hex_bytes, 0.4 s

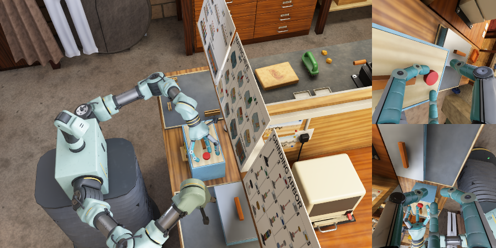R -31 1299 618, 8 93 36, -98 0 20, 30, tips 0 -23 146, 20 12 146, -20 12 147. L 11 1376 870, 37 80 -47, 75 -56 -36, 65, tips 0 45 146, 17 -9 143, -49 -31 144. Base. Camera 1527, -5 80 60, 100 7 0

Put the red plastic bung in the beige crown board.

7FC802800800800800C948008008008008008008008008008037FE7FE8008008009CA80080080075B86F7F088884E811800800800
